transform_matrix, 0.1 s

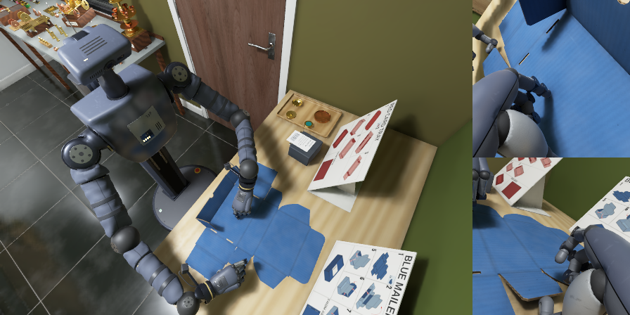R 643 -162 31, 2 60 -80, 49 69 53, 28, tips 16 18 106, 16 78 108, 6 44 74, -10 40 66, -21 39 60. L 530 31 23, 14 13 -98, -7 99 12, 68, tips 15 12 123, 17 -98 126, 6 -44 75, -10 -40 66, -21 -39 60. Base. Camera 778 -205 969, -39 37 -84, 79 60 -9
right matrix: -0.871 0.492 0.017 0.643 0.402 0.691 0.600 -0.162 0.283 0.530 -0.799 0.031; gripper: 0.028; thumb: 0.016 0.018 0.106; index: 0.016 0.078 0.108; middle: 0.006 0.044 0.074; ring: -0.010 0.040 0.066; little: -0.021 0.039 0.060
left matrix: -0.987 -0.074 0.141 0.530 -0.055 0.990 0.131 0.031 -0.149 0.122 -0.981 0.023; gripper: 0.068; thumb: 0.015 0.012 0.123; index: 0.017 -0.098 0.126; middle: 0.006 -0.044 0.075; ring: -0.010 -0.040 0.066; little: -0.021 -0.039 0.060
base: 0.000 0.000 0.000

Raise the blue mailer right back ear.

right matrix: -0.867 0.498 0.008 0.643 0.364 0.621 0.694 -0.148 0.341 0.605 -0.720 0.052; thumb: 0.019 0.017 0.106; ring: -0.010 0.041 0.066; little: -0.020 0.039 0.059
left matrix: -0.990 -0.070 0.125 0.528 -0.046 0.982 0.182 0.036 -0.136 0.175 -0.975 0.008; gripper: 0.066; index: 0.019 -0.093 0.127; middle: 0.006 -0.043 0.075
